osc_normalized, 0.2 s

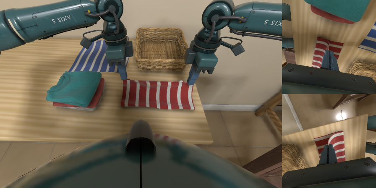R 429 -177 87, -9 3 -100, -100 2 9, 2. L 445 60 97, -14 -9 -99, 99 -2 -14, 1. Base. Head 0 52. Camera 104 0 425, 62 0 -79, 0 -100 0

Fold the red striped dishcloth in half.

[0.070, -0.009, -0.095, 0.013, -0.016, -0.002, 1.00, 0.079, -0.007, -0.105, -0.002, 0.030, -0.015, 1.00, 0.000, 0.000, 0.000, 0.000, 0.000]
